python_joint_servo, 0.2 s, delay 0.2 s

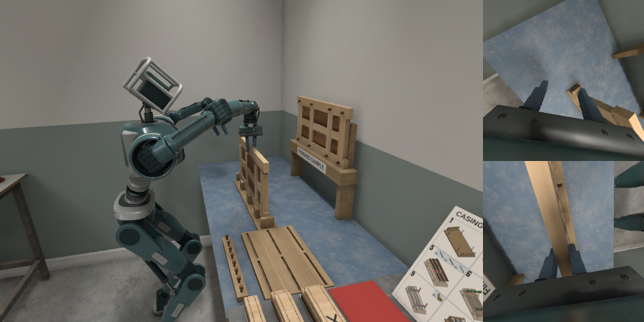R joints 122 5 -115 71 127 -83 147, 495 2 292, 0 -1 -100, -100 1 0, 22. L joints 87 86 -64 122 84 -94 79, 407 402 294, 40 10 -91, 66 -72 21, 59. Torso joints 334. Base. Camera 175 -1278 692, 19 92 -33, 98 -22 -3
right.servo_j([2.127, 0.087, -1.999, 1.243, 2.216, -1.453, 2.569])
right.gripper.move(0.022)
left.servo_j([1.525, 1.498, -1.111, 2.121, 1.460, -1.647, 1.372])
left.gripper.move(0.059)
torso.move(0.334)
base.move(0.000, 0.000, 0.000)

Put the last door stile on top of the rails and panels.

right.servo_j([2.109, 0.089, -2.006, 1.256, 2.200, -1.431, 2.578])
right.gripper.move(0.000)
